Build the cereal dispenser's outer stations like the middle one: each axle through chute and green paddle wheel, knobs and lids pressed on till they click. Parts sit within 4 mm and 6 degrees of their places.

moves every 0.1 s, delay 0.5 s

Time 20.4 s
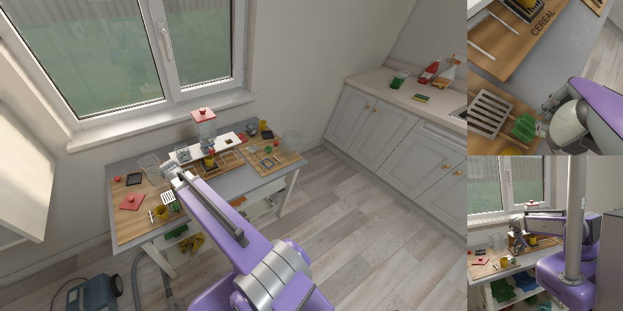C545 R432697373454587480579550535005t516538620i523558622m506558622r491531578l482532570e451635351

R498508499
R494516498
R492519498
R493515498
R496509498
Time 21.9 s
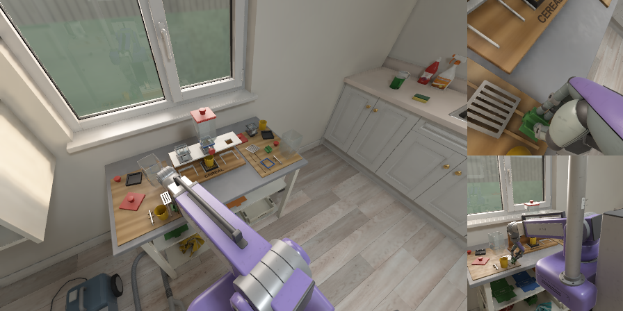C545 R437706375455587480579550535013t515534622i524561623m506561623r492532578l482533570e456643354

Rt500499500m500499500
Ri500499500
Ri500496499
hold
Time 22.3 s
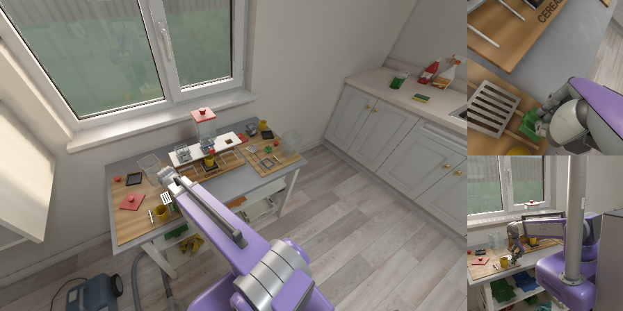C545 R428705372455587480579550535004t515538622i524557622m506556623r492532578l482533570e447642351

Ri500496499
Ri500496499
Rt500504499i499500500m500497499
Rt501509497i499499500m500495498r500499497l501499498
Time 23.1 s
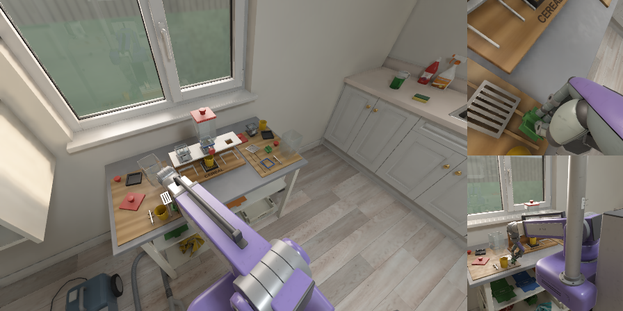C545 R428705372455587480579550535002t515538622i524554621m506554623r492532578l482533570e447642351

Rr500499496l501499496
Rr500499496l501499496
Rr500499496l500499496
R500497500
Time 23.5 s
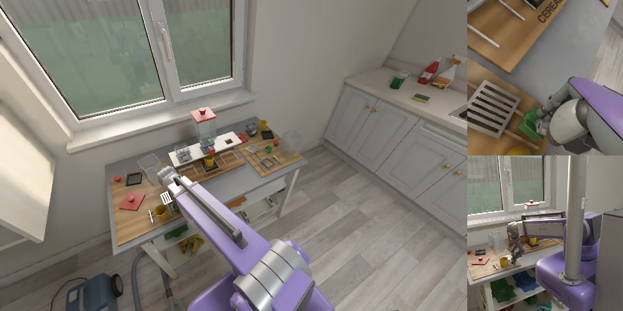C545 R437706375455587480579550535000t515540621i523554621m506553623r492531575l483531566e456643354

R500487500t501510496r500499496
R500475501r500499496l500501498
R498464509502499500500
R495457518505498500500r500500496
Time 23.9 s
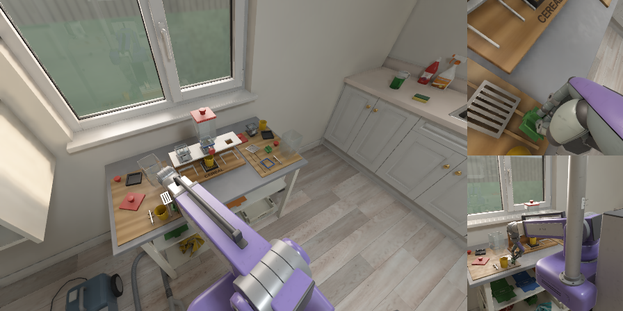C545 R428705372455587480579550535000t515540621i523554621m506553623r492530571l484530562e447642351

R493454527508497499500
R493452531509497499500
R493452533509498498500
R495452533509498498500
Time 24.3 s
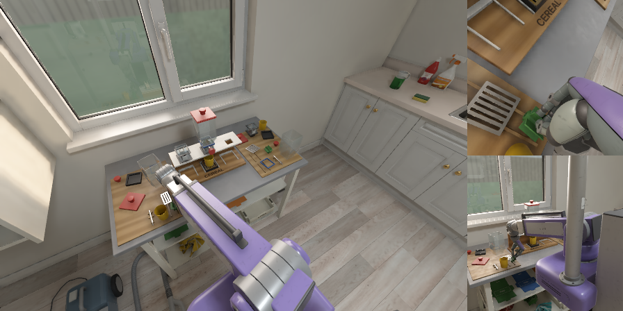C545 R428700372455587480579550535000t515540621i523554621m506552623r492528567l483530558e447638351

R496453534509498497500
R498453535509498496500
R500453536508499495500
R502454536508500494500
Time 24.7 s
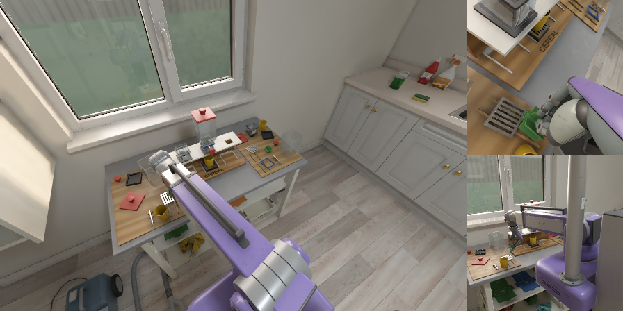C545 R426683381456589486579545542000t515540621i523554621m506552623r492528565l483531557e445625355

R505454538508500492500
R507456539508500490500
R510459541507500486500
R512466542506500482500
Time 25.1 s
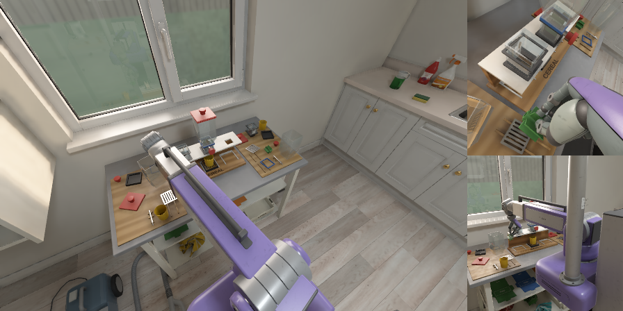C545 R424665394460592495579537549000t515540621i523554621m506552623r492528565l483531557e440611361

R512484535503499479500
R510505525501499480500
R507518513500499486500t500510496r500501498
R504521505
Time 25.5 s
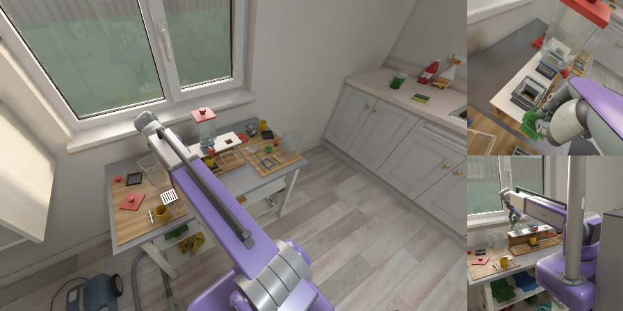C545 R426646411472596505582521553000t515540621i523554621m506552623r492528565l483531557e434595373

R502514500
R501506499
hold
hold
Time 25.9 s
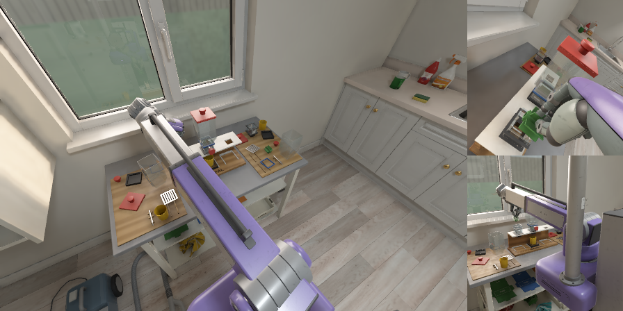C545 R439643427497600508584498554000t515540621i523554621m506552623r492528565l483531557e435599386

hold
R501500500
R502502500
R502504501500499501500
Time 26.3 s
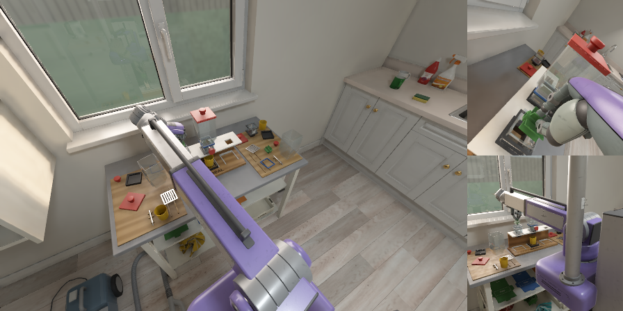C545 R440648427500600508584496554000t515540621i523554621m506552623r492529564l483531557e435602386

R503504501
R503504501
R503504501499499501500
R502505500
R502505500
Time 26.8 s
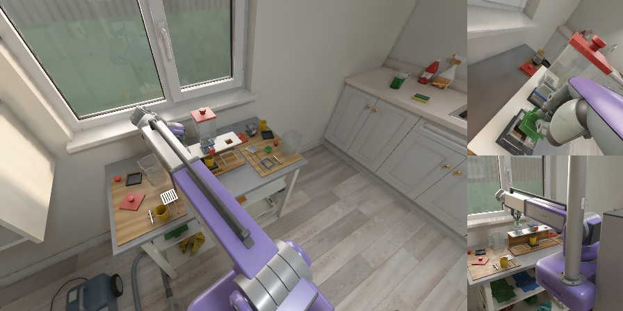C545 R440649427500600508584496554000t515540621i523554621m506552623r492529564l483531557e435603386

R501505500
R501504500
hold
R502501498
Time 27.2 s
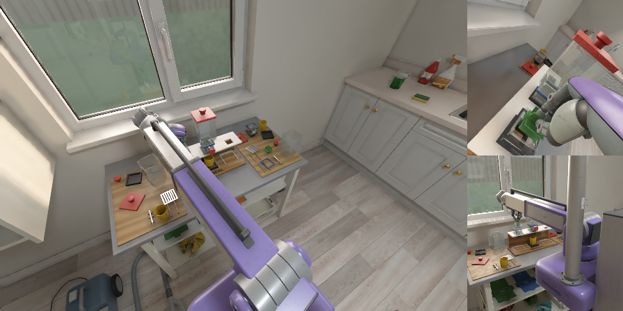C545 R440651428499600507583497555000t515540621i523554621m506552623r492529564l483531557e436604386

R503500497
R503500497t499509497
R502500499499500499500
R501500501497500498500
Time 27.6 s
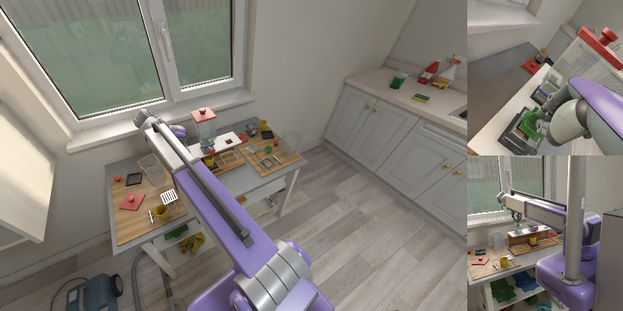C545 R440653428498600507583497556000t515540621i523554621m506552623r492529564l483531557e436606386

R500501502495500497500
R499502502494500497500
R499503502494500497500
R500504502
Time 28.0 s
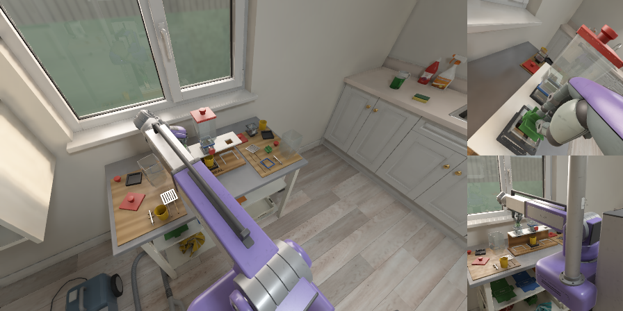C545 R441654427498600507583497556000t514540622i523554621m506552623r492529564l483531557e437607386

R501505501
R501505500
R501505500500500500500
R501505500
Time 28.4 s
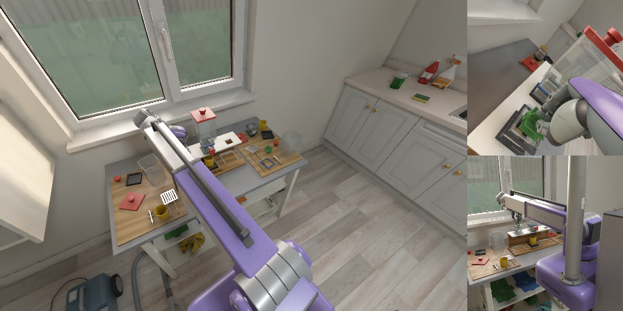C545 R440655428503600500583498556000t514540622i523554621m506552623r492529564l483531557e434607390

R501505499
R501505499
R501505499
R501505500
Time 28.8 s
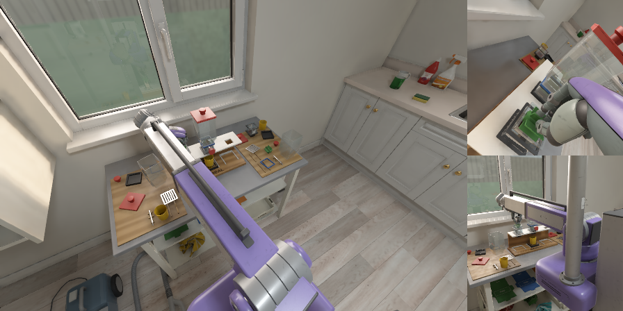C545 R440657428503600498583498556000t514540622i523554621m506552623r492529564l483531557e434609391

R501506500
R501506500
R502505499
R502505499
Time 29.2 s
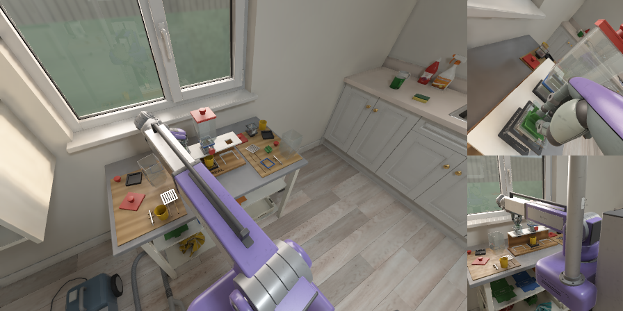C545 R440659428504600498583498556000t514540622i523554621m506552623r492529564l483531557e433611391

R501505499
R501504500
R501502500
hold
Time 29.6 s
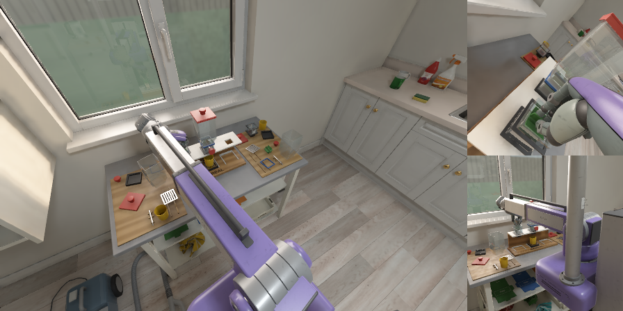C545 R440662428504600498583498556000t514540622i523554621m506552623r492529564l483531557e433613391

hold
Rt500506498i500497499m500496498
Rt500501500i500499500m500499500r500500499
Rt500499500i500501500m500501500r500500501
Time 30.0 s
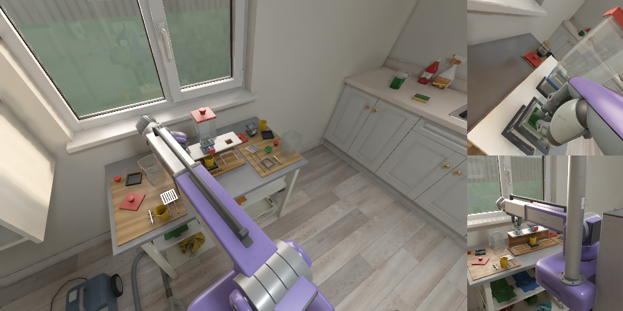C545 R440664428504600498583498556000t514540622i523554621m506552623r492529564l483531557e433615391

Rr499500500
Rt500499500i500501500m500502500r500500499
Rt500498500i500501500r500500499
Rt500495500i500503500m500505500
R501499500
R501491500t500494500i500501500m500506501
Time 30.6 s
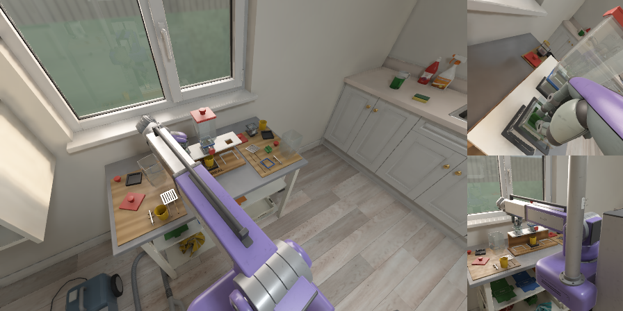C545 R440664428504600498583498556000t514539622i523555621m506552623r493529565l483531557e433615391

R501482500t499493501i500499500m500507502
R502476500t500496501m500504501r500500501
R502476499t500499500i500503501m500503500r499500503l500500502
R501484499t501501500i500505501r499499506l500500509
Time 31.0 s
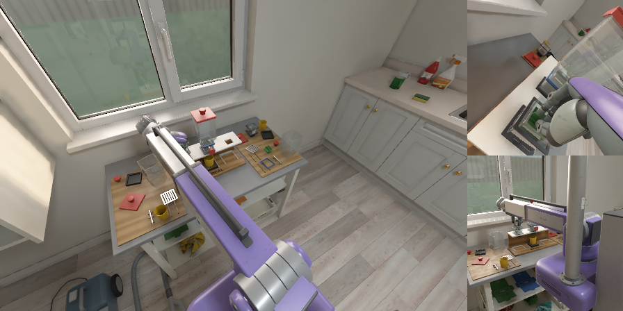C545 R432662425504600499583498556001t514539621i523558621m506553621r493529565l483531557e425614388

Rt501501500i500505502r499501509l500500506
Ri500502501m501501500l499501509
Rr500502505
R502499500i500499500r500501503l500501506
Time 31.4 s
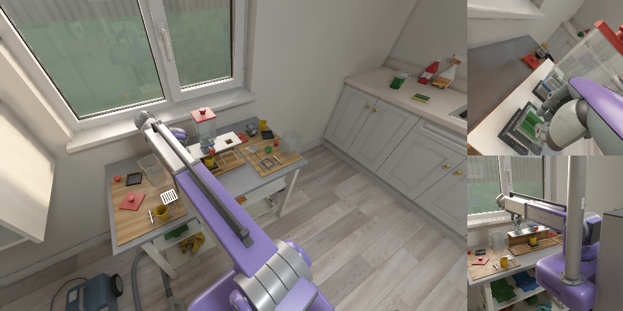C545 R440657428504600498583498556010t514533622i523557621m506559623r493529565l483531557e433610391

Rr500501502
Rr500501502l500501502
R502499500l500501502
hold
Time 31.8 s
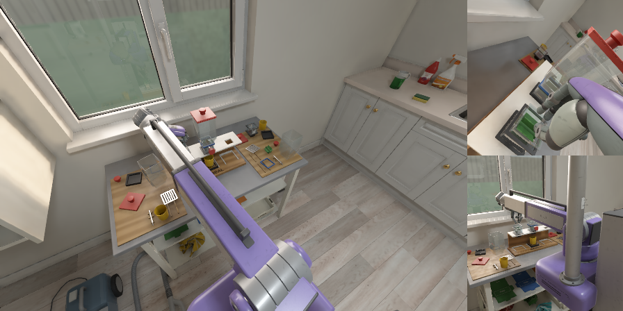C545 R440655428504600498583498556013t515534622i523562623m506561623r492530574l482531566e433607391

hold
hold
R492496493501490503500t500498500i500502500m500502500
R481493487501480506500t500495500i500505500m500505500
R474491479502471508500t500492500i500508500m500508500
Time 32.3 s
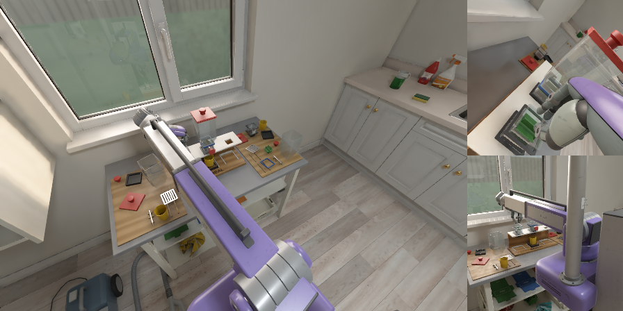C545 R440654428504600498583498556013t515534622i523561623m507561623r492531578l482532570e434607391

R473493476503467509500t500490500i500510500m500510500
R475498472504464508500t500489500i500511500m500511500
R479504470504463507500t500488500i500512500m500511500
R484513467504463505500t500488500i500512500m500511500
R489521466504463503500t500488500i500511500m500511500
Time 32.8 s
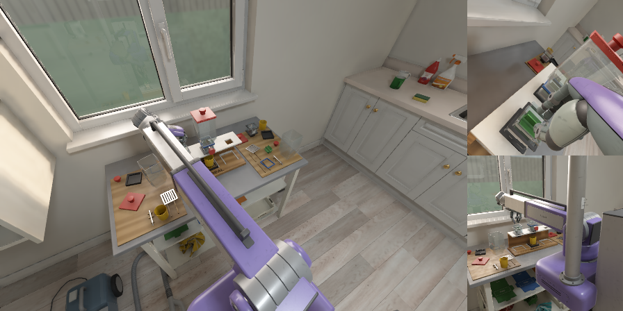C545 R435653425499600499573501569019t515531622i523564623m507564623r492532578l482532571e435605383

R494533466504465501500t500488500i500511499m500512500
R498543466503467499500t500488500i500511499m500512500
R501550469502471498500t500488500i500511498m500512500
R502553473501474496500
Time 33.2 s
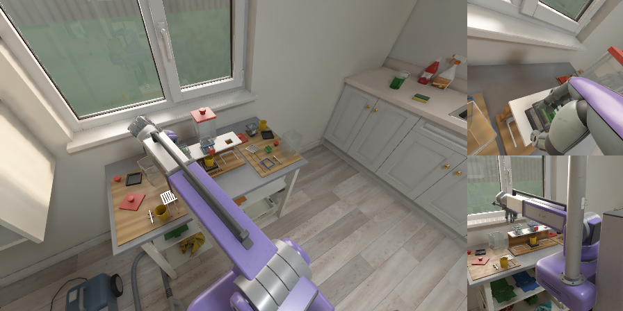C545 R417652412490599501532502595045t515518622i523578623m507578623r492532578l482532571e435606363

R502555477500477496500
R500556480499480495500
R497555482499482495500
R494554484499483495500
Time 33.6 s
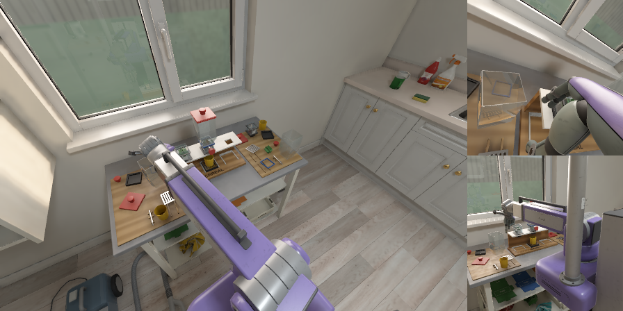C545 R414664400489599501492498600070t514505622i523590623m507590623r492532578l482532571e443615354

R495545489499488496500
R497533494499493498500
R499517498
hold
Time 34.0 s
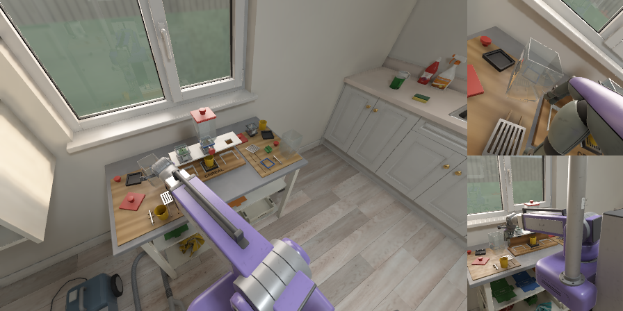C545 R415685391495600499461499592086t515497622i524597621m507598623r492532578l482532571e449632349

hold
hold
hold
hold
